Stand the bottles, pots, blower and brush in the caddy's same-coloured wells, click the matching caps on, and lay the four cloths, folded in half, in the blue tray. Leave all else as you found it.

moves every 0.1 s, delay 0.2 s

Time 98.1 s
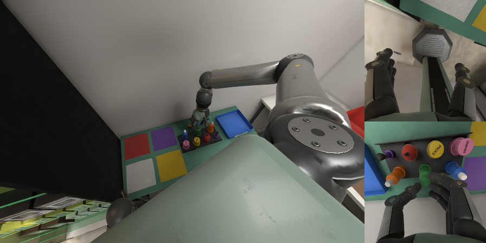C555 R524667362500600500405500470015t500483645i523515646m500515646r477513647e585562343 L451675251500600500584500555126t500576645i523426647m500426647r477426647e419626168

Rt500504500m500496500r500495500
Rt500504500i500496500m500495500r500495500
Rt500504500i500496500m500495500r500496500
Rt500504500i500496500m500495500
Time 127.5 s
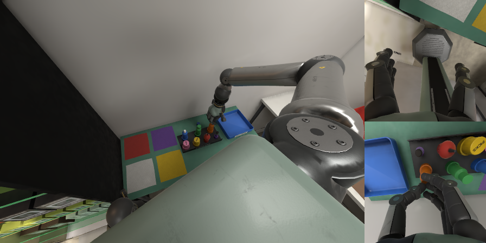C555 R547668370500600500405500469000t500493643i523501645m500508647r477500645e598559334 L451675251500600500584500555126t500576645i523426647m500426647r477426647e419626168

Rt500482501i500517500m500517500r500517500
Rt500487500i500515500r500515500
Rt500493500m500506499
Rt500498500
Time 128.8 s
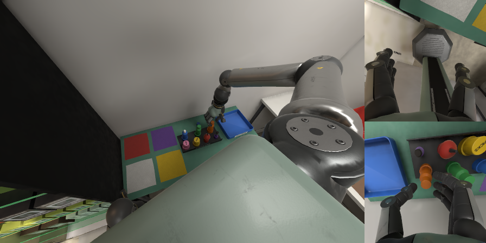C555 R547670370500600500405500469034t500473645i523524647m500525647r477524647e597559334 L451675251500600500584500555126t500576645i523426647m500426647r477426647e419626168

hold
hold
Rt500501500i500498500m500498500r500498500
Rt500505500i500495500m500494500r500495500
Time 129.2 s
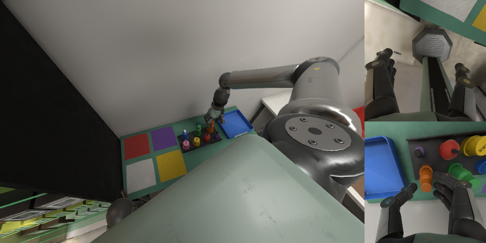C555 R547673370500600500405500469033t500474645i523524647m500525647r477524647e596560335 L451675251500600500584500555126t500576645i523426647m500426647r477426647e419626168

hold
Ri500495500m500494500r500495500
Rt500505500i500496500m500496500r500495500
Rt500501500i500499500m500498500r500499500
R499501500t500506498i500496499m500496499r500497499
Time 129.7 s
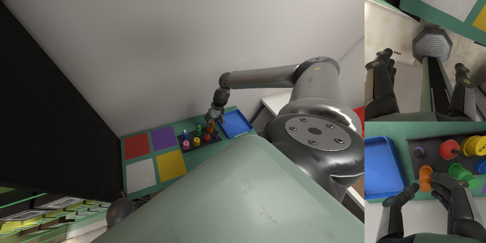C555 R547673370500600500405500469023t500478645i523519647m500519647r477519647e596560335 L451675251500600500584500555126t500576645i523426647m500426647r477426647e419626168

Rt500511496i500494498m500493498r500495498
Rt500514495i500492498m500492497r500493498
Ri500494498m500491497r500494498
Ri500496499m500489497r500495499
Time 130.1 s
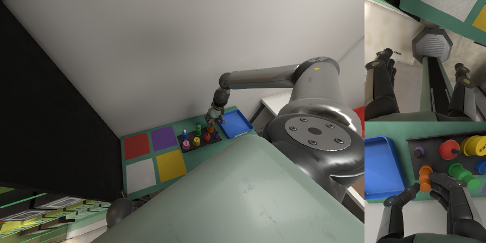C555 R547673370500600500405500469019t500481644i523516646m500518647r477516646e596560335 L451675251500600500584500555126t500576645i523426647m500426647r477426647e419626168

Rt500507498m500490497r500498500
Rt500504499i500501500r500500501
Rt500501500i500502501m500491498r500502501
Rt500501500i500503501m500492498r500503501
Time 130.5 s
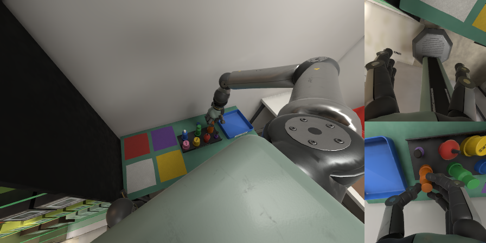C555 R547673370500600500405500469018t500485643i523510644m500520647r477510645e597560335 L451675251500600500584500555126t500576645i523426647m500426647r477426647e419626168

Rt500499501i500504502m500494499r500504501
R498498500i500503501
R498497500t500499500m500495499
R499496501i500502500
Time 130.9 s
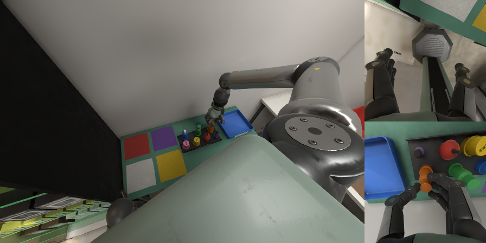C555 R547673370500600500405500469019t500483645i523512645m500519647r477513646e597560335 L451675251500600500584500555126t500576645i523426647m500426647r477426647e419626168

R499496501r500501500
hold
hold
R499499500t500503499i500499500
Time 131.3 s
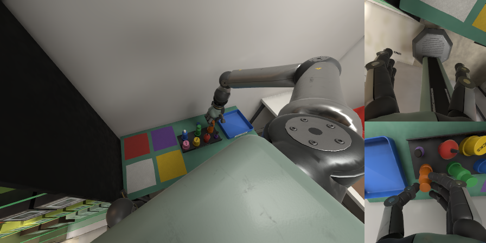C555 R547671370500600500405500469020t500480645i523515646m500518647r477515646e597560335 L451675251500600500584500555126t500576645i523426647m500426647r477426647e419626168

Rt500504499r500499500
Rt500505499
R498500500i500499500m500495498
Rt500504499
R497500500t500502499m500495498
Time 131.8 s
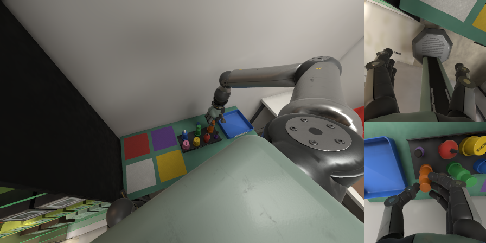C555 R547671370500600500405500469019t500481645i523514646m500518647r477514646e597560335 L451675251500600500584500555126t500576645i523426647m500426647r477426647e419626168

Rr500501500
Rt500501500i500501501m500496499
R499500500t500501500i500501500
hold
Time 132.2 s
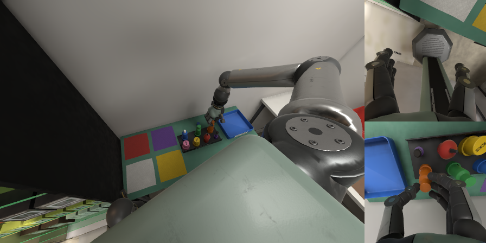C555 R547671370500600500405500469019t500481645i523514646m500518647r477514646e597560335 L451675251500600500584500555126t500576645i523426647m500426647r477426647e419626168

hold
Rm500497499
R499501500
R499502500
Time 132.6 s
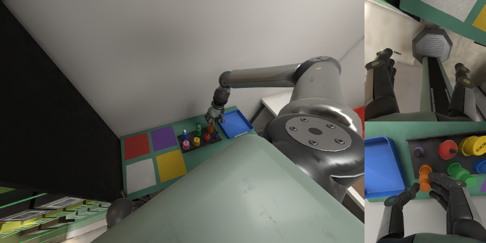C555 R547671370500600500405500469020t500480645i523515646m500518647r477515646e597560335 L451675251500600500584500555126t500576645i523426647m500426647r477426647e419626168

R499503500
R498504501
R498503500
hold
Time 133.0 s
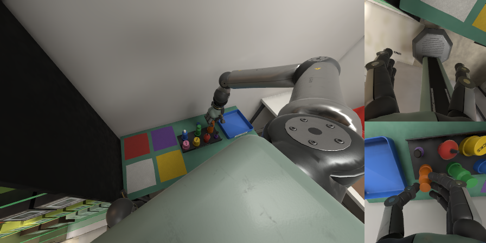C555 R547672370500600500405500469020t500480645i523515646m500518647r477515646e597560335 L451675251500600500584500555126t500576645i523426647m500426647r477426647e419626168

R499501500
hold
hold
hold
Rt500501499m500499499
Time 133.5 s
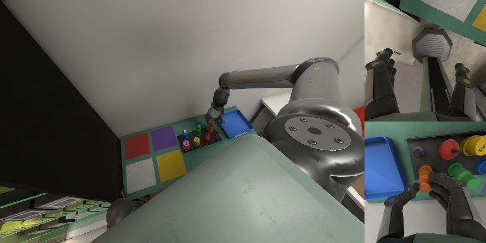C555 R547673370500600500405500469020t500480645i523515646m500518647r477515646e596560335 L451675251500600500584500555126t500576645i523426647m500426647r477426647e419626168

Rt500499500m500500501
Ri500501500m500501500r500501500
hold
Rt500498500i500502500m500501499r500502500
Rt500498500i500502500m500502500r500502500
Rt500495500i500506500m500505500r500506500
Rt500493500i500509500m500507500r500509500
hold
Rt500496500
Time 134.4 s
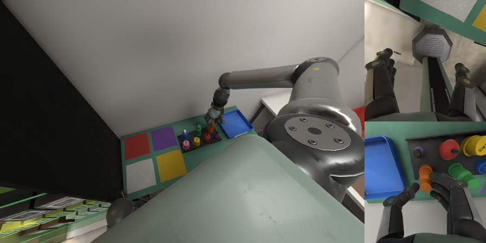C555 R547673370500600500405500469025t500478645i523517646m500521647r477518646e596561335 L451675251500600500584500555126t500576645i523426647m500426647r477426647e419626168

hold
hold
hold
hold
R498493500t500499500i500502501r500502501
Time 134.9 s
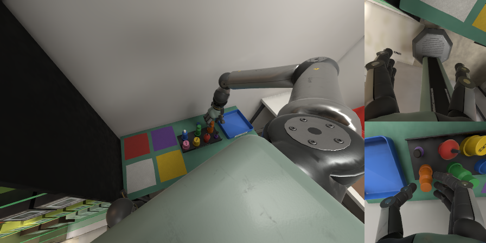C555 R547673370500600500405500469037t500472645i523525646m500526647r477525646e596561335 L451675251500600500584500555126t500576645i523426647m500426647r477426647e419626168

R498486500
R496481503500499500500r500501500
R491481506500498500500
R480489513500495499500
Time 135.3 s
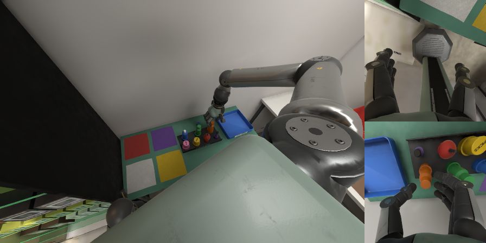C555 R547669370500600500405500469037t500472645i523527647m500526647r477527647e597560334 L451675251500600500584500555126t500576645i523426647m500426647r477426647e419626168

R469498521500493499500e474502519
R464503525500491500500
R464506525500491500500
R473516518500493500500
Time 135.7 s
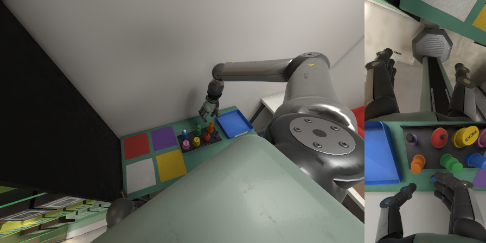C555 R537665377500600500408500461037t500471645i523527647m500526647r477526646e591559339 L451675251500600500584500555126t500576645i523426647m500426647r477426647e419626168

R484525510500496500500
R493531504
R498534501
R499532500
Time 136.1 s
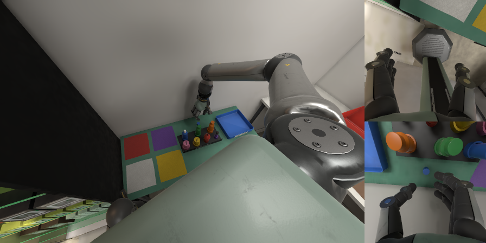C555 R528673383500600500412500453037t500471645i523527647m500526647r477526646e579563346 L452675250500600500584500555126t500576645i523426647m500426647r477426647e419626168

R499529500
R498522500
R499514500
R499507500
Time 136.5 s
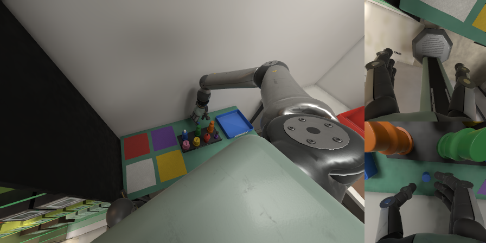C555 R528686383500600500412500453037t500471645i523527647m500526647r477526646e573570346 L451675250500600500584500555126t500576645i523426647m500426647r477426647e419626168

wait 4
R499500501
hold
hold
R499500500
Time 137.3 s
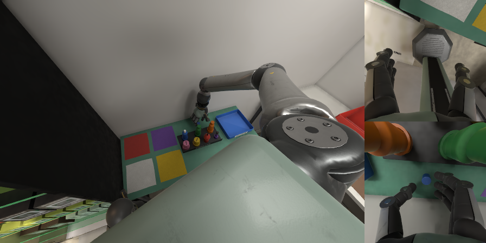C555 R528689384500600500412500453037t500471645i523527647m500526647r477526646e572572346 L451675250500600500584500555126t500576645i523426647m500426647r477426647e419626168

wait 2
R499505500
R499509500
R499512500
R498513500
R498512499e494503501
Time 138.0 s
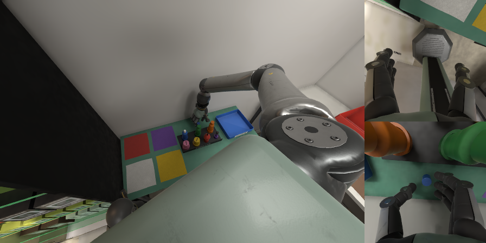C555 R528690384500600500412500453037t500471645i523527647m500526647r477526646e572573346 L451675250500600500584500555126t500576645i523426647m500426647r477426647e419626168

R499508499e496502501
R499504501
R499502500
hold
